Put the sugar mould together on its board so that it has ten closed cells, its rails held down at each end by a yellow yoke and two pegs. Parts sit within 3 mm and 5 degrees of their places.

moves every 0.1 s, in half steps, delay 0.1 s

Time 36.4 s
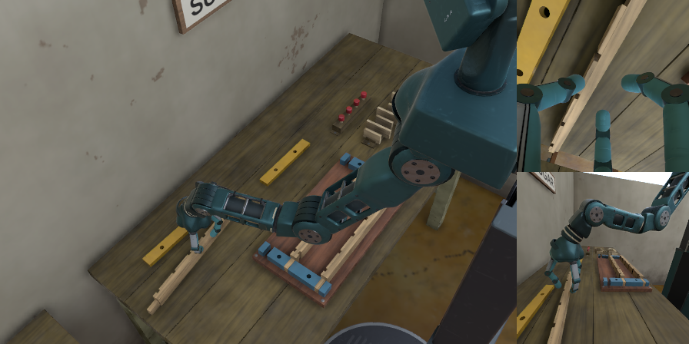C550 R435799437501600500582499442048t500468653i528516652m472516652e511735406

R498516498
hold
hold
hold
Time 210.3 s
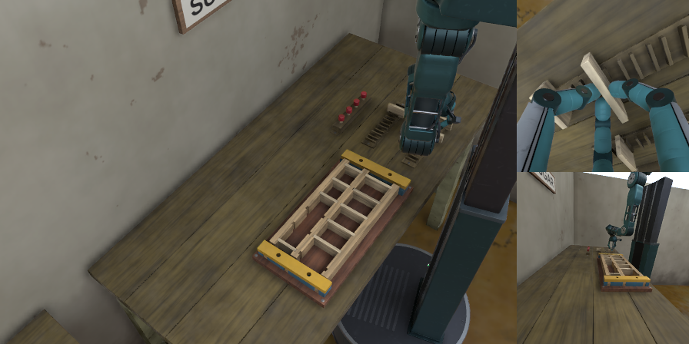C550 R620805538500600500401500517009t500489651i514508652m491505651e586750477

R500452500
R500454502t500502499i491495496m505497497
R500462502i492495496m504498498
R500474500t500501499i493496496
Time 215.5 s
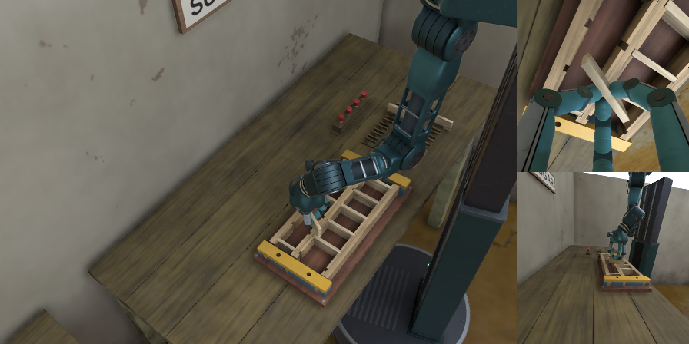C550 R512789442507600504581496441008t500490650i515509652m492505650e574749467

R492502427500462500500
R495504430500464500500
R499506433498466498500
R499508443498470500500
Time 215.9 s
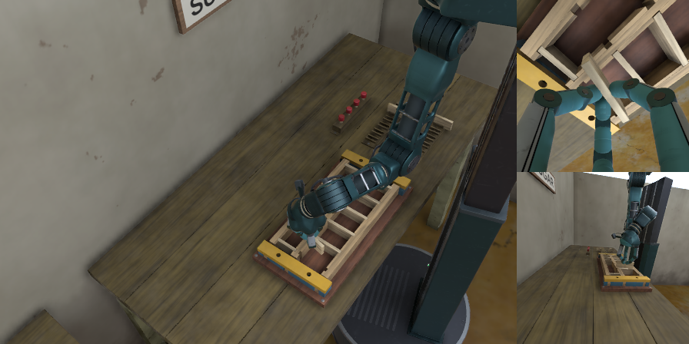C550 R511789427507600506593496465008t500490650i515509652m492505650e571748461

R500510457500476500500
R502512470500484500500
R501512482498490500500
R502510490
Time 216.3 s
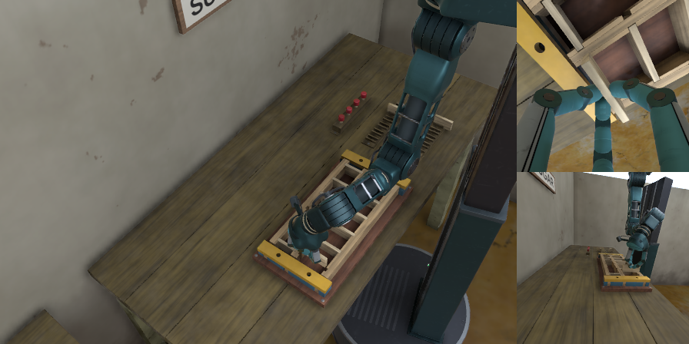C550 R511792418506600508598495480008t500490650i515509652m492505650e569747457

hold
R500500500500500500500
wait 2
R500502500
R500506500502500500500
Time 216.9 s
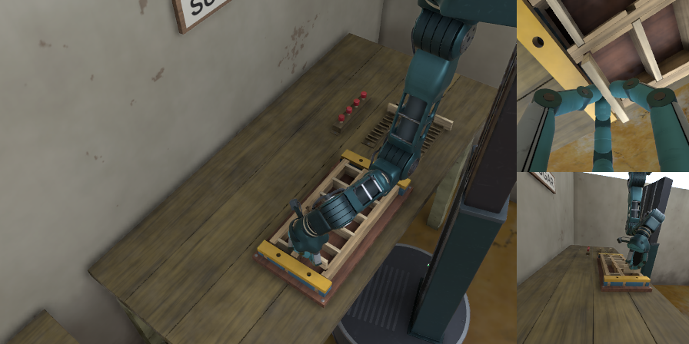C550 R511793417506600507598495481008t500490650i515509652m492505650e569747457

R500508500
R500508500
R500510500
R500512500
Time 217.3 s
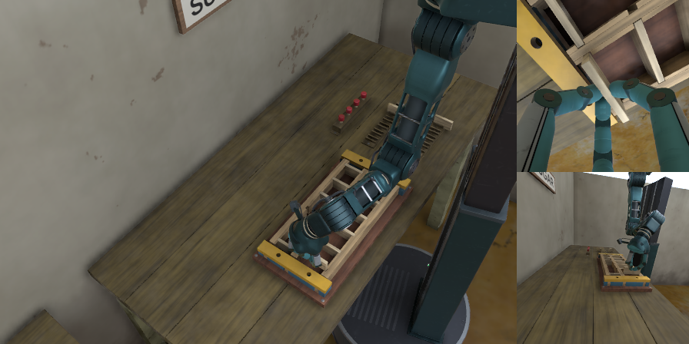C550 R511794417506599508598495481008t500490650i515509652m492505650e569747457

R500508500
hold
hold
R500514500
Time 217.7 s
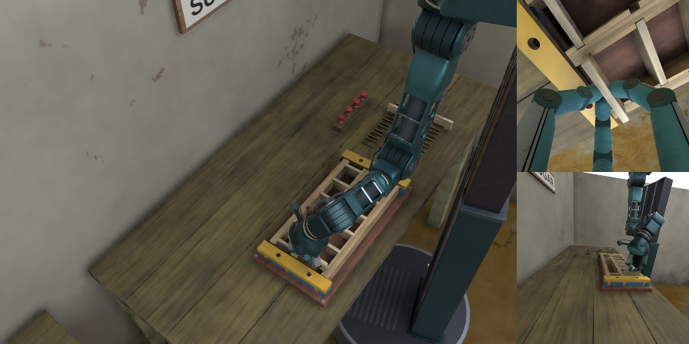C550 R511796417506599508598495481008t500490650i515509652m492505650e569747457

R500528500500500498500
R500528500
R498520500
R500512500
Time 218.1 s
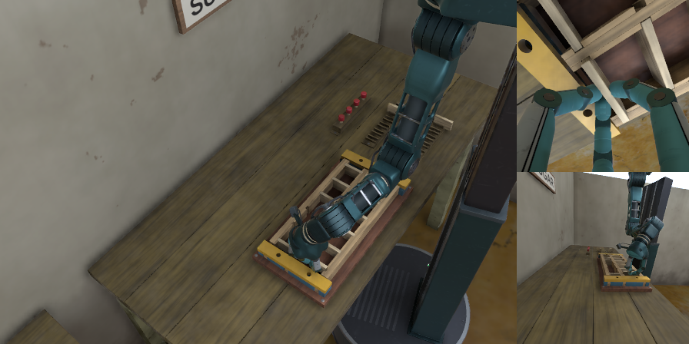C550 R511801417507599508598494481008t500490650i515509652m492505650e569747457

hold
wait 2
Rt500501499i491495495m505497497
R500498502t500496501i496498498m498501500
Rt500490502i502501500m491505502
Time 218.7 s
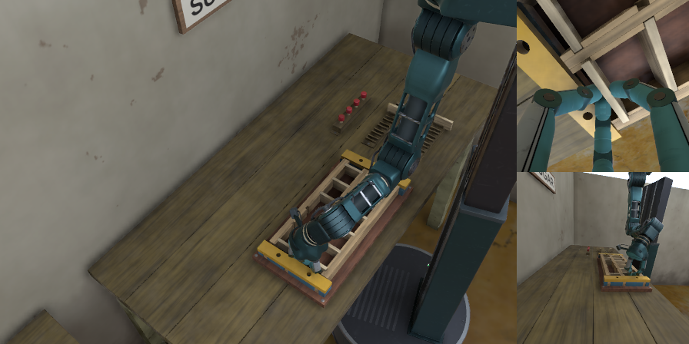C550 R511802417507599508598495481008t500490650i515509652m492505650e569747457

Rt500488503i505503501m489507503
Rt500490502m489507503
Rt500496501m492505502
Rm494503501
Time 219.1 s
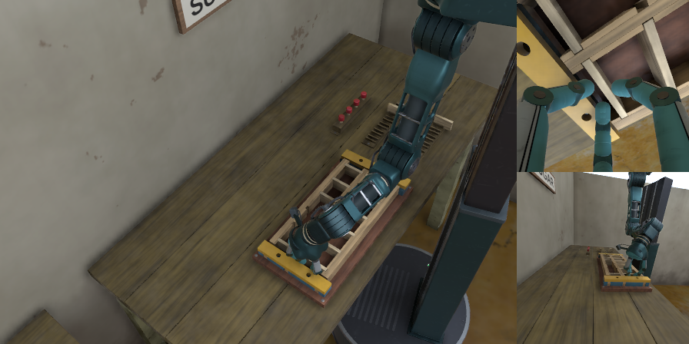C550 R511801417507599508598495481026t500478652i518511652m483510652e569747457

hold
R500498500m500500501
R500494500m502499500
R500486502500502500500
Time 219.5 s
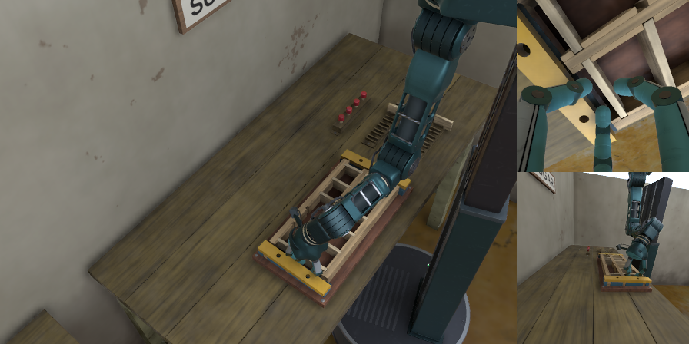C550 R511801417507599508598495481031t500477653i520511653m478513653e569747457

R498478508500504500500
R497474524500512500500
R495474544500522502500
R494480560498532502500
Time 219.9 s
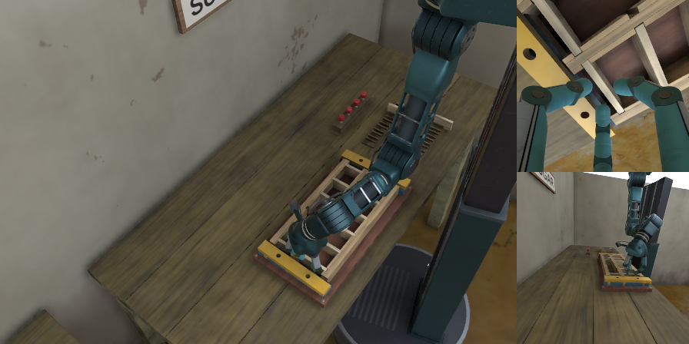C550 R511797419507599508597495477030t500477653i520511653m480512653e570747458

R496490571498536500500
R498496575500538500500
R500498575502538500500
R502500576502538502500
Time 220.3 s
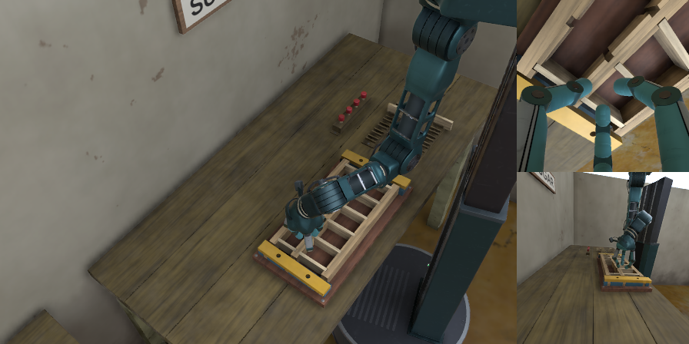C550 R510794434508600504588495454030t500477653i520511653m480512653e572748463

R503500576500538502500
R507500579500538500500
R509500579502538500500
R511500580502538502500
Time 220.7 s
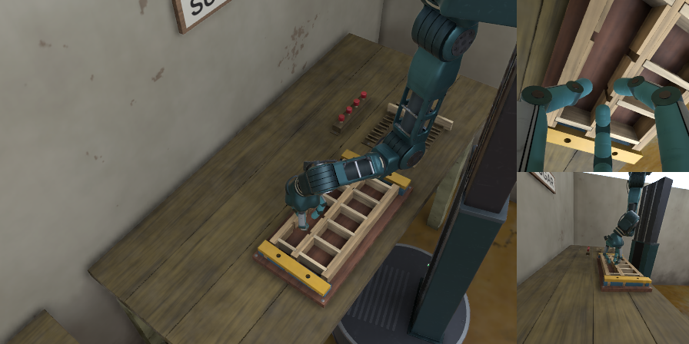C550 R511794450508600502572495431030t500477653i520511653m480512653e575749468

R513500580502538502500
R517502579500538500500
R519500579500538500500
R521500580502538500500
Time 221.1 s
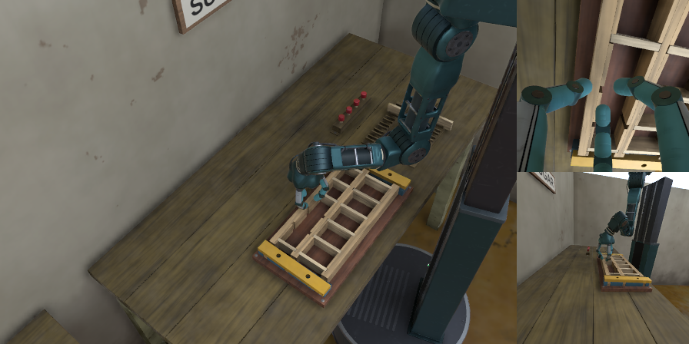C550 R513794467507600499549496413030t500477653i520511653m480512653e579750472

R523500580502538500500
R527500579502538500500
R530500577502538502500
R532500578504538503500
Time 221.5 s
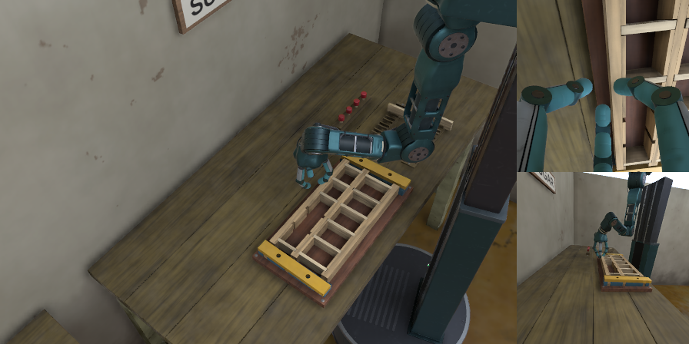C550 R518794484507600497522496403030t500477653i520511653m480512653e583750474

R536500578504538501500
R538500577502538500500
R538500575502538500500
R541500573502536500500
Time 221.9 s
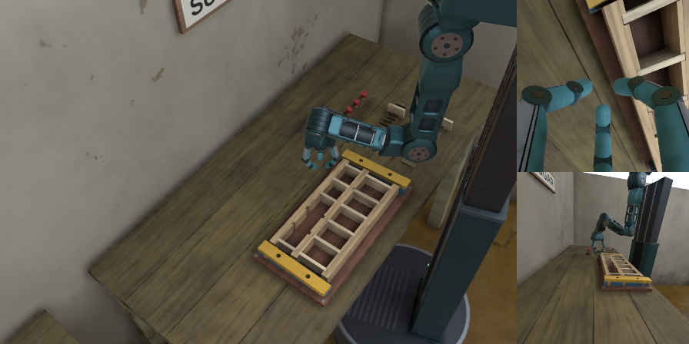C550 R526794501504600496494497400030t500477653i520511653m480512653e586750474

R543500574502536500500
R545500572502538500500
R547500570502538498500
R550498569502538498500
